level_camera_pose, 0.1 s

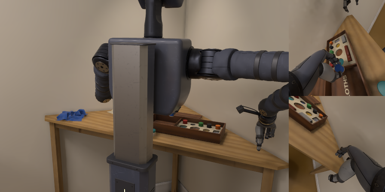R 506 458 1021, 0 100 0, 44 0 90, 71, tips 15 4 124, 24 90 125, 6 90 125, -10 41 66, -21 39 60. L 164 430 1401, -1 100 0, -98 0 20, 19, tips 15 -29 124, 24 -63 125, 7 -63 125, -10 -43 56, -22 -42 51. Base. Camera 550, 0 24 97, 100 -1 0
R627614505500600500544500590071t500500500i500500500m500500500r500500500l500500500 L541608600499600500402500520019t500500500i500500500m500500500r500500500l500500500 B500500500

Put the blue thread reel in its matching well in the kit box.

R627614505500600500544500590070 L548608602500600500402500520005t502486496i498508497m500505498l501501500
